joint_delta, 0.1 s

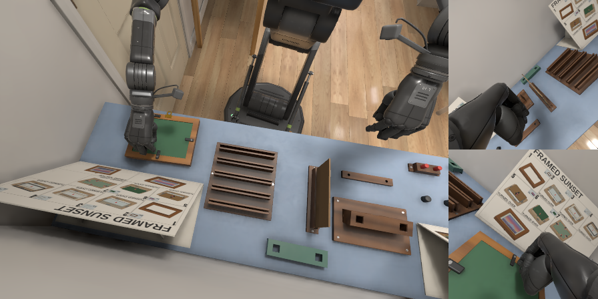R joints 40 47 -48 83 44 -38 19, 590 -300 808, 20 5 -98, 95 22 21, 0, tips 21 44 80, 17 47 124, 6 44 74, -10 40 66, -22 39 60. L joints 36 51 -22 135 45 -102 47, 399 246 992, 0 0 -100, -100 0 0, 0, tips 21 -44 80, 17 -48 124, 6 -44 74, -10 -40 67, -23 -39 60. Torso joints 308. Base. Camera 735 -5 1446, -33 -12 -94, -35 94 1

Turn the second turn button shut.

R497512501502514507491500t500500500i500501500m500500500r500500501l500500500 L505488490501490493509500t501500500i500499501m500500500r500500500l500500500 B500500500
